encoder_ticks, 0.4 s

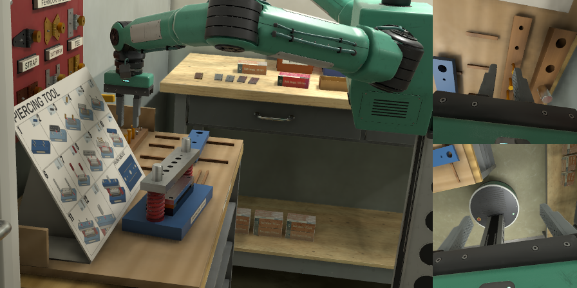R joints 120 51 -86 124 -59 101 -104, 410 -203 341, 0 1 -100, 0 -100 -1, 110. L joints 106 35 -114 84 -76 77 -45, 673 226 127, 0 0 -100, 100 0 0, 26. Torso joints 616. Base. Camera 253 1670 566, 13 -94 -31, -99 -16 6
3408,2631,1069,3455,1371,3198,866,110,3249,2446,747,3004,1188,2921,1532,26,616,0,0,2048

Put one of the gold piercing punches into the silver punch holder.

3408,2632,1069,3456,1371,3197,866,110,3211,2392,753,2933,1187,2905,1535,26,616,0,0,2048
